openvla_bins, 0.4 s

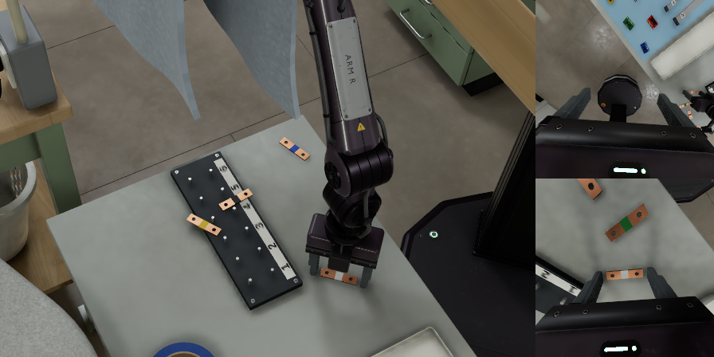R 116 153 1441, -2 60 80, 96 23 -15, 72. L 422 153 1092, -3 57 82, -96 -25 14, 110. Camera 1278, 3 -57 -82

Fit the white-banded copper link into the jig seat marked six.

128 128 128 128 128 128 45 128 128 128 128 128 128 255
